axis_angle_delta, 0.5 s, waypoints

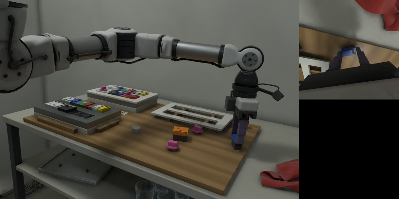R 756 -288 51, 0 1 -100, -80 -60 0, 44. Base. Camera 70 -532 339, 73 62 -27, 66 -75 5

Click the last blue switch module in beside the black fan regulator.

position: -1.4 2.9 6.0; rotation: 0.00 0.00 1.00 9.0; gripper: 3.4
base: 0.0 0.0 0.0
